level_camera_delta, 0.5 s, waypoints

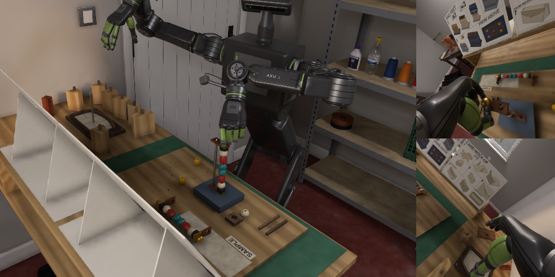R -290 415 1392, 0 100 0, -61 0 -79, 96, tips 15 -12 123, 21 106 124, 4 106 125, -13 107 122, -28 104 102. L 81 597 1002, 1 100 -1, 17 1 99, 8, tips 18 -30 106, 18 -63 108, 7 -43 69, -10 -40 61, -21 -40 55. Base. Camera 817, 2 50 87, 100 -5 0

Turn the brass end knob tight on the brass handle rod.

R501500500 L499501499501574500492t500492496i501510495m500500496r500500497l500499497 B500500500
